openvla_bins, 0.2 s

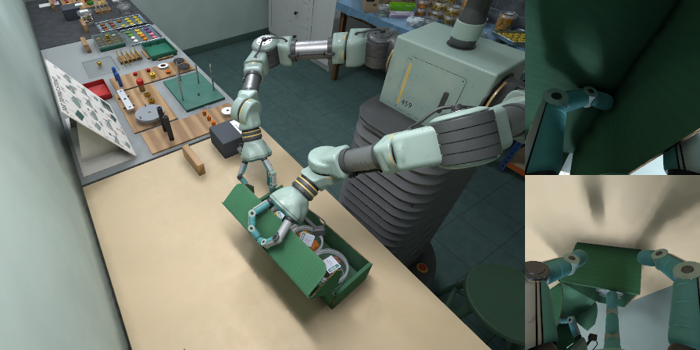R 3 36 989, 22 95 22, 97 -23 3, 71, tips 0 -43 146, 37 22 145, -38 21 145. L -14 152 727, -68 74 0, 32 30 -90, 4, tips 0 13 132, 8 -4 128, -8 0 130. Base. Camera 805, -2 -70 -72

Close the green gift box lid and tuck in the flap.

128 128 128 128 128 128 100 128 128 128 128 128 128 128 128 128 128 128 128 128 128 128 0 128 131 130 131 126 131 125 125 131 128 128 128
